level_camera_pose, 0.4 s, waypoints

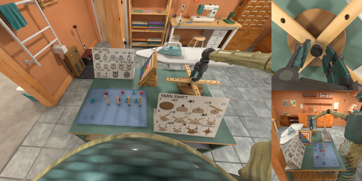R 530 634 679, 0 100 0, 35 0 -94, 43. Base. Head 3 50. Camera 1564, 0 77 64, 100 0 0
R633658420500600500535500406043 B500500500 E500500

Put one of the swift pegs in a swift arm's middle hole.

R627644418501600499536499407043
